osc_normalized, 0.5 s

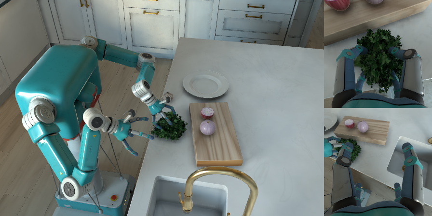R 461 -262 214, 69 32 -64, -12 -83 -55, 126, tips 0 -73 123, 72 0 124, 0 73 123, -73 0 123. L 526 0 60, 62 -10 -78, 42 -79 44, 72, tips 0 40 123, 39 0 123, 0 -46 123, -49 0 123. Camera 704 -1046 1105, -14 73 -67, 98 19 -1

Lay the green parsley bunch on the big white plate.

[0.000, 0.000, 0.000, 0.000, 0.000, 0.000, -1.00, 0.000, 0.000, 0.000, 0.000, 0.000, 0.000, 0.000, 0.000, 0.000, 0.000, 0.000, 0.000, 0.000, 0.000, 0.000, 0.000, 0.000, 0.000, 0.17, 0.000, -0.010, 0.004, 0.013, 0.000, 0.008, 0.000, -0.013, 0.000, -0.010, 0.000, -0.001]
